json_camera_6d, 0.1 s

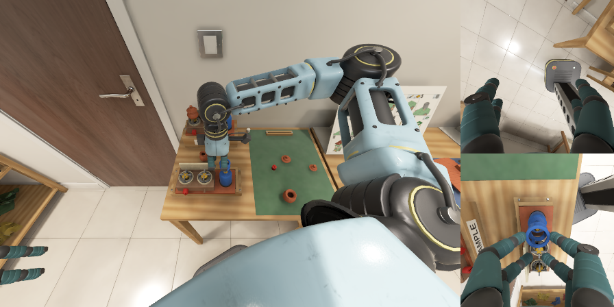R -36 28 502, 0 61 79, 0 79 -61, 32, tips 19 -23 131, 19 25 131, -19 15 129, -19 -15 129. L -404 217 253, 0 61 79, 88 -37 29, 112, tips 19 66 131, 19 -66 131, -19 -66 131, -19 66 131. Base. Head -28 53. Camera 591, 0 -61 -80
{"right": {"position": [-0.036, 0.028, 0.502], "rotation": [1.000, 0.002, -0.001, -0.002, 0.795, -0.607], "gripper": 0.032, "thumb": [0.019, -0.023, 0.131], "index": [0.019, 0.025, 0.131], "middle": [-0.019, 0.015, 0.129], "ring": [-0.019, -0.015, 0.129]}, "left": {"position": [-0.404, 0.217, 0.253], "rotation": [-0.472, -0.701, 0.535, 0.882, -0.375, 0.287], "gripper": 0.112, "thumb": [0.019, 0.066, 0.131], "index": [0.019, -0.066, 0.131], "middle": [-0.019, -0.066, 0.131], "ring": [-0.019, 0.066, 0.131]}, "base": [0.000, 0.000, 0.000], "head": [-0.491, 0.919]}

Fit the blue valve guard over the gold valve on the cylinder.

{"right": {"position": [-0.036, 0.029, 0.504], "rotation": [1.000, 0.008, -0.007, -0.011, 0.789, -0.614], "gripper": 0.017, "thumb": [0.019, -0.017, 0.130], "index": [0.019, 0.015, 0.129], "middle": [-0.019, 0.015, 0.129], "ring": [-0.019, -0.015, 0.129]}, "left": {"position": [-0.404, 0.216, 0.253], "rotation": [-0.472, -0.701, 0.534, 0.882, -0.374, 0.287], "gripper": 0.112, "thumb": [0.019, 0.066, 0.131], "index": [0.019, -0.066, 0.131], "middle": [-0.019, -0.066, 0.131], "ring": [-0.019, 0.066, 0.131]}, "base": [0.000, 0.000, 0.000], "head": [-0.491, 0.918]}
